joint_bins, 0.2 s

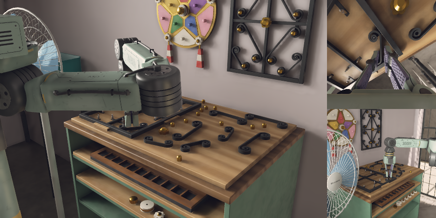R joints 67 92 -83 131 96 -94 -76, 587 -10 56, 0 0 -100, -64 -77 -1, 14. Torso joints 618. Base. Camera -83 -759 477, 70 62 -36, 66 -75 -2

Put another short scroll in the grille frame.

141 131 139 127 138 122 139 30 127 128 128 128
